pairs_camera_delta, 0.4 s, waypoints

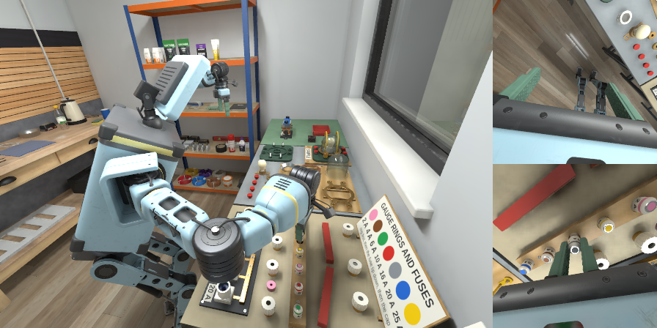R 176 227 723, 6 88 47, -51 43 -74, 19. L -120 -284 1197, 6 88 47, 37 42 -83, 110. Base. Camera 1461, -6 -88 -47

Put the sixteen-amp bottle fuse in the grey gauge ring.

R: position x=-41 y=-55 z=+8 grip=-19 | L: position x=+0 y=+0 z=+0 | base forward=+0 left=+0 turn_left=+0.0
